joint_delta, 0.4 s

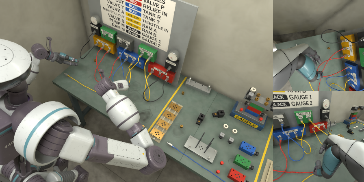R joints 55 45 -52 137 20 -98 115, 572 -100 963, 23 43 -87, 76 -64 -12, 16, tips 24 32 133, 26 83 135, 9 54 93. L joints 15 31 12 128 53 -84 120, 591 289 961, 50 -81 -30, -26 -47 84, 30, tips 22 -33 153, 34 -83 155, 9 -83 154. Torso joints 500. Base. Camera -68 -651 2067, 50 32 -80, 56 -83 2

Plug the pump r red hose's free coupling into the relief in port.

R531499399498387458410501t500500500i499500500m500501500 L584516379492548434461501t500501500i500499500m500500500 T501
